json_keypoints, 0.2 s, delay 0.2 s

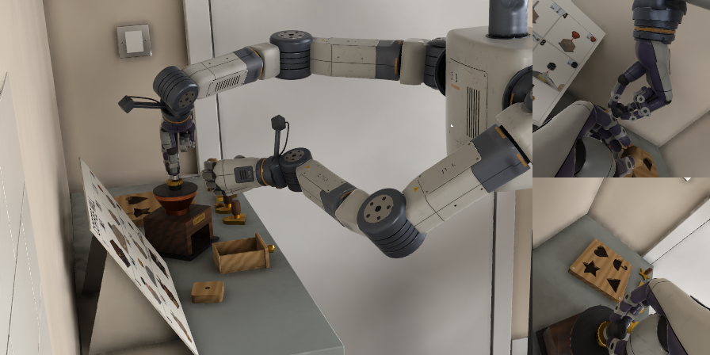R 660 -340 189, 0 0 -100, -5 -100 0, 16, tips 15 29 124, 24 60 126, 6 60 125, -10 43 56, -22 42 51. L 568 -336 181, 24 -96 -18, -97 -24 0, 12, tips 15 -33 124, 21 -60 126, 4 -60 125, -12 -61 122, -27 -63 109. Camera 842 1465 747, -20 -93 -31, -97 23 -6
{"right": {"points": [660.0, -339.9, 309.2, 661.3, -321.9, 189.2, 659.5, -357.7, 189.1], "thumb": [15.2, 29.2, 124.2], "index": [24.2, 59.5, 125.7], "middle": [6.0, 60.3, 125.1], "ring": [-10.2, 42.5, 56.2], "little": [-21.8, 41.8, 51.1]}, "left": {"points": [539.1, -221.4, 202.2, 552.3, -339.9, 181.2, 583.0, -332.2, 181.1], "thumb": [15.2, -33.5, 124.5], "index": [20.9, -60.1, 125.5], "middle": [4.1, -60.0, 125.3], "ring": [-12.5, -61.0, 121.8], "little": [-27.5, -62.7, 109.1]}}

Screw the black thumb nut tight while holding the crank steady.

{"right": {"points": [659.6, -338.9, 308.1, 659.5, -319.5, 188.1, 660.4, -358.3, 188.1], "thumb": [14.8, 27.0, 124.3], "index": [24.7, 62.1, 125.6], "middle": [6.0, 63.4, 125.0], "ring": [-10.6, 42.0, 55.8], "little": [-21.2, 41.4, 51.5]}, "left": {"points": [539.2, -221.2, 202.0, 552.4, -339.7, 181.0, 583.0, -332.1, 181.0], "thumb": [14.2, -33.5, 124.5], "index": [20.9, -60.7, 125.6], "middle": [4.1, -59.6, 124.6], "little": [-27.4, -62.7, 109.1]}}
